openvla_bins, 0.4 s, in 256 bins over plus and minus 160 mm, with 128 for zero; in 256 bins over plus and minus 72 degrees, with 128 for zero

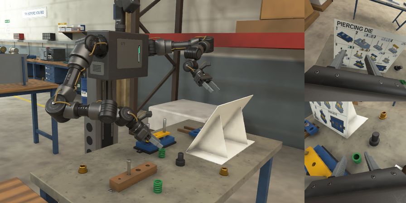R 29 195 1212, 75 61 25, 16 21 -97, 54. L 351 -65 1474, 58 70 -42, -67 12 -73, 60. Camera 506, 4 -98 -21

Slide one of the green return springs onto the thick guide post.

132 138 130 128 128 128 126 128 128 128 128 128 128 139
